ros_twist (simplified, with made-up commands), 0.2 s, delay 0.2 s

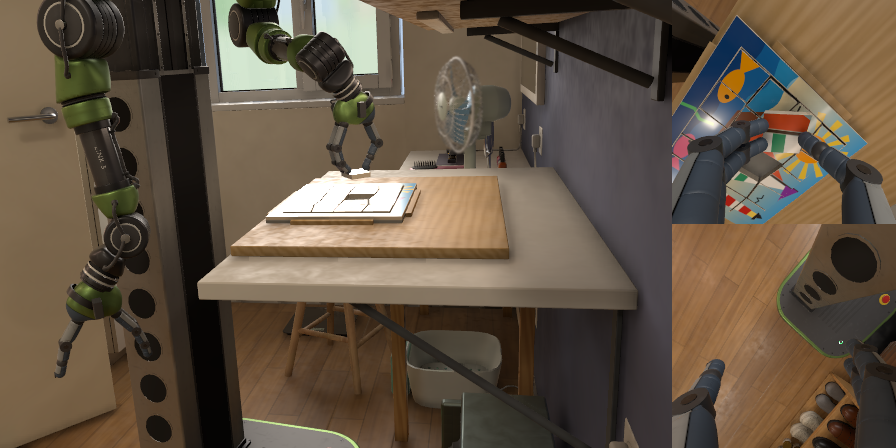R -105 -266 669, -8 10 -99, 67 74 3, 126, tips 0 -75 146, 12 74 147, -12 74 147. L 239 172 944, -1 0 -100, 71 70 -1, 32, tips 0 24 145, 12 -25 147, -12 -25 147. Base. Camera 669 -1126 1166, -34 91 -25, 94 33 -5

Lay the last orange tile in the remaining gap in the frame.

right_twist: {linear: {x: 0.002, y: 0.000, z: 0.000}, angular: {x: 0.00, y: 0.00, z: 0.00}}
right_gripper: {position: 0.126}
right_thumb: {thumb_x: 0.000, thumb_y: 0.000, thumb_z: 0.000}
right_index: {index_x: 0.000, index_y: 0.000, index_z: 0.000}
right_middle: {middle_x: 0.000, middle_y: 0.000, middle_z: 0.000}
left_twist: {linear: {x: 0.042, y: -0.115, z: -0.037}, angular: {x: -0.01, y: -0.01, z: -0.72}}
left_gripper: {position: 0.017}
left_thumb: {thumb_x: 0.000, thumb_y: 0.000, thumb_z: 0.000}
left_index: {index_x: 0.000, index_y: 0.000, index_z: 0.000}
left_middle: {middle_x: 0.000, middle_y: 0.000, middle_z: 0.000}
cmd_vel: {linear: {x: 0.000, y: 0.000}, angular: {z: 0.00}}
